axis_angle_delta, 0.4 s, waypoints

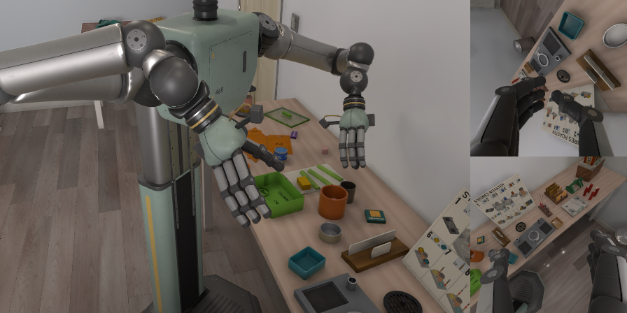R 461 -377 495, 65 20 -73, 24 -97 -5, 126, tips 0 -75 145, 23 74 147, 0 74 147, -23 74 147. L 481 88 319, 34 -56 -75, 2 80 -59, 9, tips 0 14 143, 23 -14 146, 0 -14 146, -23 -14 146. Base. Camera 741 -902 903, -47 72 -51, 83 55 1

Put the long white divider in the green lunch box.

right position: 0.0 0.0 0.0
left position: 1.2 0.4 -2.7; rotation: 0.69 -0.25 -0.68 25.4; gripper: 1.8; thumb: 0.0 0.5 0.2; index: 0.0 -0.4 0.1; middle: 0.0 -0.4 0.1; ring: 0.0 -0.4 0.1
base: 0.0 0.0 0.0
